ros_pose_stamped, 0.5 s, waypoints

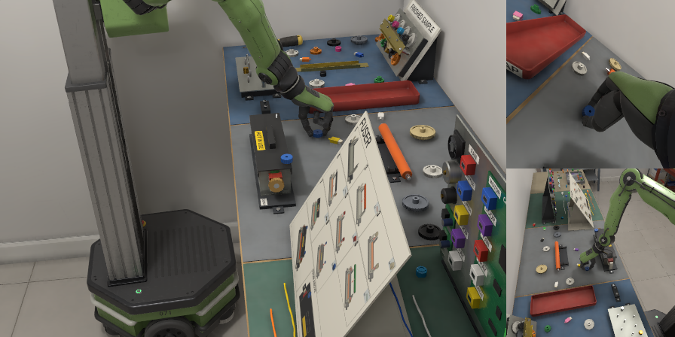R 475 -368 16, 1 0 -100, 100 -7 1, 10, tips 16 30 124, 15 65 125, 7 45 62, -10 43 55. Base. Camera 158 -1817 843, 8 84 -53, 99 -14 -6
pose: {position: {x: 0.4746, y: -0.3684, z: 0.0160}, orientation: {x: 0.731, y: 0.682, z: 0.001, w: 0.003}}
gripper: {position: 0.0096}
thumb: {thumb_x: 0.0157, thumb_y: 0.0304, thumb_z: 0.1237}
index: {index_x: 0.0150, index_y: 0.0650, index_z: 0.1251}
middle: {middle_x: 0.0068, middle_y: 0.0450, middle_z: 0.0622}
ring: {ring_x: -0.0103, ring_y: 0.0435, ring_z: 0.0554}
base: {forward: 0.0000, left: 0.0000, turn_left: 0.000}

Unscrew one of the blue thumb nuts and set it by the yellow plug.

pose: {position: {x: 0.4743, y: -0.3685, z: 0.0160}, orientation: {x: 0.732, y: 0.682, z: 0.001, w: 0.003}}
gripper: {position: 0.0140}
thumb: {thumb_x: 0.0162, thumb_y: 0.0270, thumb_z: 0.1239}
index: {index_x: 0.0148, index_y: 0.0693, index_z: 0.1253}
middle: {middle_x: 0.0068, middle_y: 0.0440, middle_z: 0.0630}
ring: {ring_x: -0.0103, ring_y: 0.0430, ring_z: 0.0558}
base: {forward: 0.0001, left: 0.0000, turn_left: 0.000}
